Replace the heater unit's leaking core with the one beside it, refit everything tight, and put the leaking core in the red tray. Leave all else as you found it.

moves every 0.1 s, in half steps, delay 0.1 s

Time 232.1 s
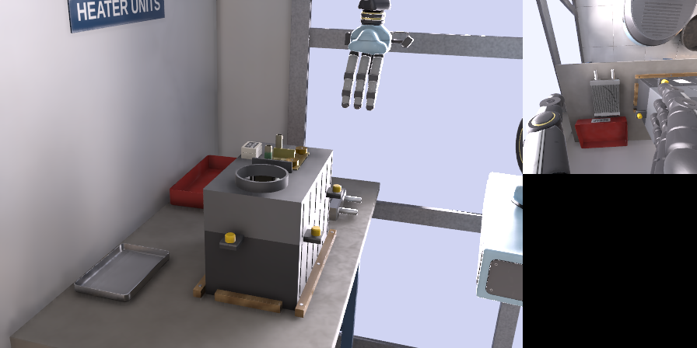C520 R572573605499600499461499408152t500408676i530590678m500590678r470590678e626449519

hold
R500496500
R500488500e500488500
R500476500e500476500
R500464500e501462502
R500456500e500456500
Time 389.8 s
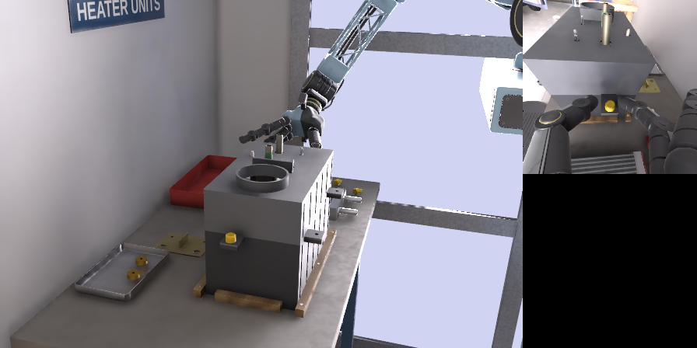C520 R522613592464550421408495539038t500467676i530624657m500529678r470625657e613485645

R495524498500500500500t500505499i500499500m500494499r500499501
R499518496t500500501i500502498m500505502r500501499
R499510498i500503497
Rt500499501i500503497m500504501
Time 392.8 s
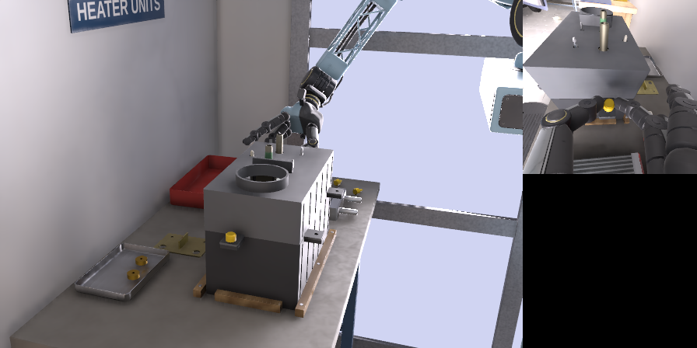C520 R521609593464550421408495539014t500479674i530602674m500516677r470598676e614482645

R522492560561498480500i500498501m500491497e497386454
R525504574571498478500t500506498i500497501m500490496r500498500e480380439
R524514572569500479500t500507498m500489496r500498500e454390428
R522520567565500479500t500508497m500488495r500498501e429404418
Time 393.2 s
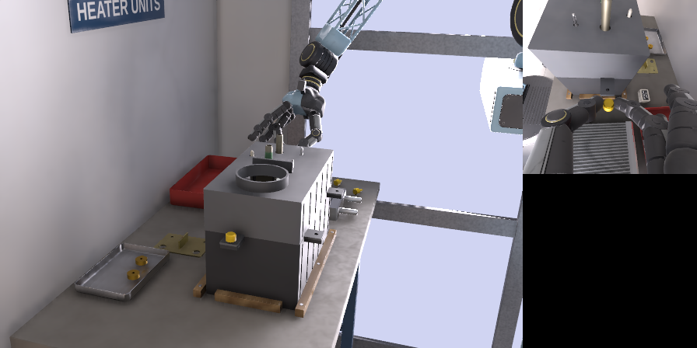C520 R525608603471576442407493536015t500478675i530598675m500516677r470596676e613463637

R518518557557500480500t500509497i500498501m500487495e421424419
R515518550545502484500e420442424
R516518545540502486500t500510497m500485495e419456425
R517518543538502487500e413464421
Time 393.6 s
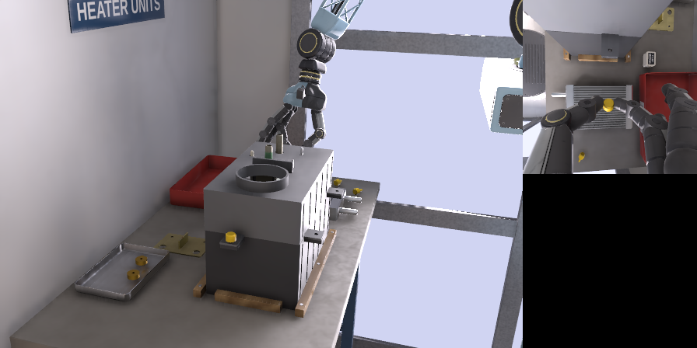C520 R530613615482595475406492534015t500478674i530595676m500516677r470595676e600448623

R516520545535504486500e410474419
R518524551533508487500e409488422
R521526558532510487500e407500423
R524528566531512486500e404512426
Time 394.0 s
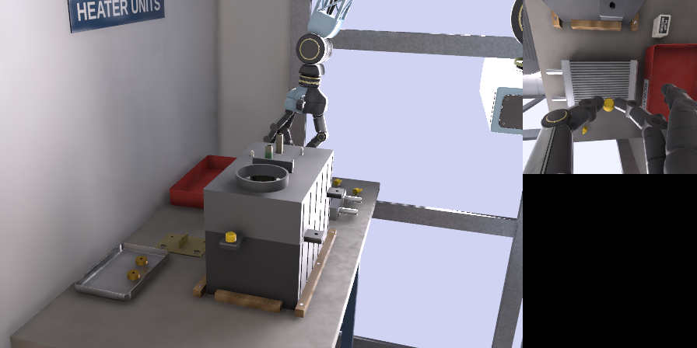C520 R533617626490599498407492535014t500478675i530595677m500516677r470595677e585443610

R528534581529520486500e405528434
R533542594523526487500e420546461
R539546605513532490500
R541552604507536495500
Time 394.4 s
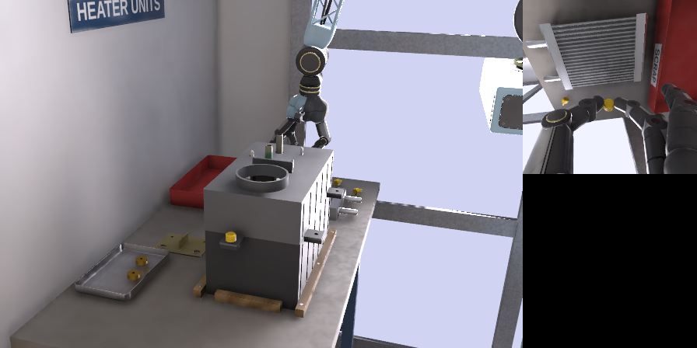C520 R539624641500599515411493546014t500478675i530595677m500516677r470595677e569448600

R540560602503536497500
R533572588501532497500
R525582568502524499500
R518582545502516499500
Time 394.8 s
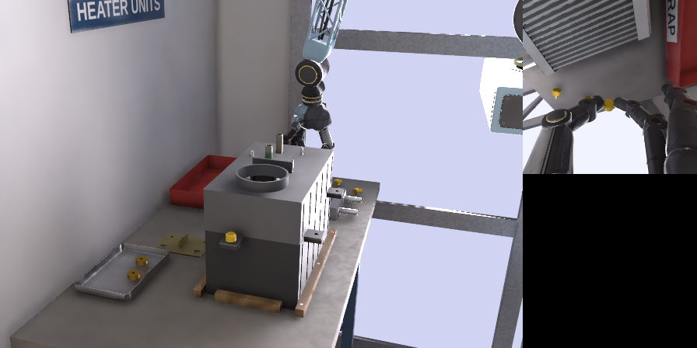C520 R547636661507598516425494566014t500478675i530595677m500516677r470595677e569462610

R509568522
R502552506
R499540498t500509497m500488495
R501530497t500505498i500499500m500493497r500499500
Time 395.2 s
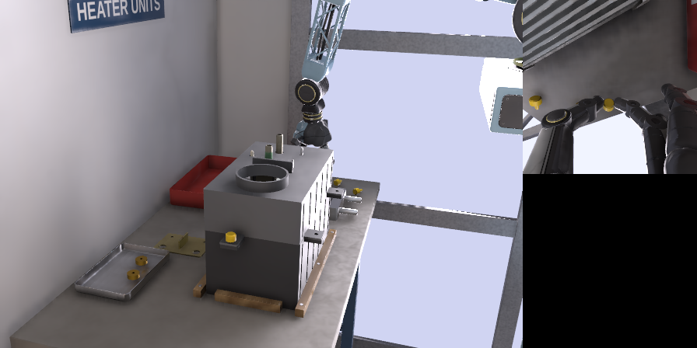C520 R549650668509598516430495571014t500478675i530595677m500516677r470595677e566476616

R500516500t500503499i500500499m500496499r500500499
Ri500502499r500502499
hold
Rt500504499i500503499m500493498r500503499
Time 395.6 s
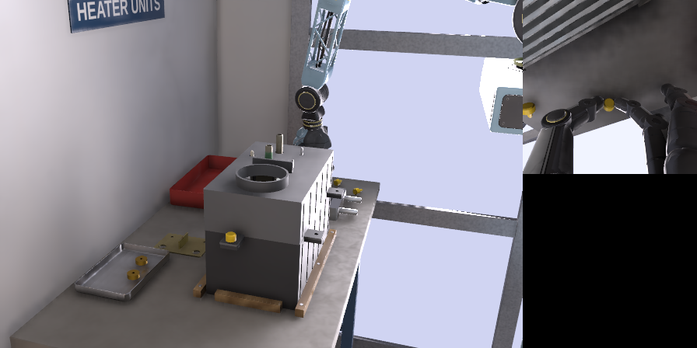C520 R549654667508598516430494571016t500478675i530595676m500517678r470594676e565479616

Rm500494498
Rt500501499i500499500m500498499r500499500
Rt500499500m500501500
hold
Rt500499500m500501500
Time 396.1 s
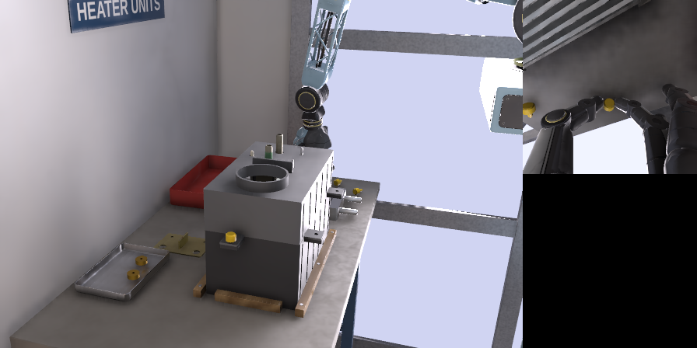C520 R549654667508598517429494571018t500477675i530596676m500518678r470595676e565479616

Rt500499500m500501500
Rt500497500m500502500
Rt500494500i500507497m500507500r500507497
Rt500493501i500518490m500508500r500515492
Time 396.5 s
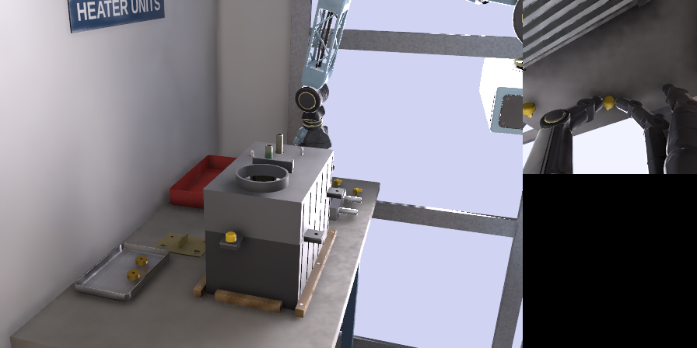C520 R549654667508598517429494571021t500475675i530596676m500520678r470596676e565479616

Rt500495501i500520488r500517490
Rt500498501i500518488r500516489
Ri500512491r500514490
R500498500i500508494
